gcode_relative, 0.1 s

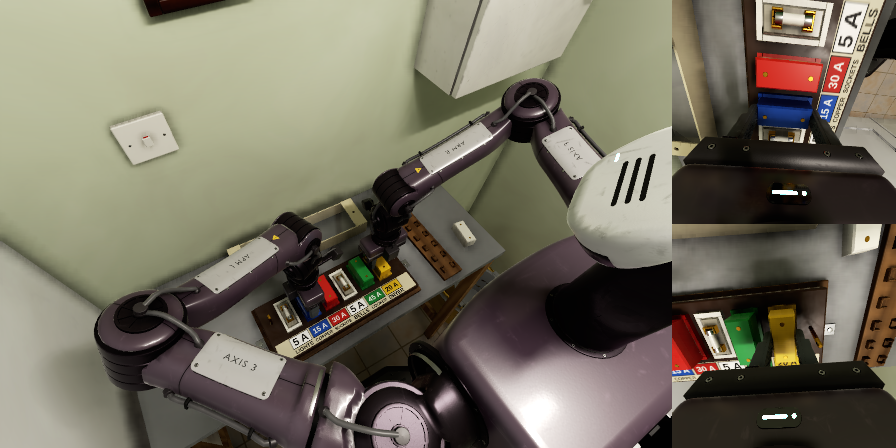R 405 -39 918, 1 0 -100, 0 -100 0, 31. L 405 177 918, 1 0 -100, -100 0 -1, 71. Base. Camera 83 298 1734, 48 -30 -82, -51 -86 2

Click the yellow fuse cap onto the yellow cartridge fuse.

T1 G91 G1 X-0.3 Y0.0 Z-1.4 A0.1 B0.2 C0.0 S46.7
T2 G91 G1 X-0.3 Y0.0 Z-1.9 A0.1 B0.1 C0.0 S82.3
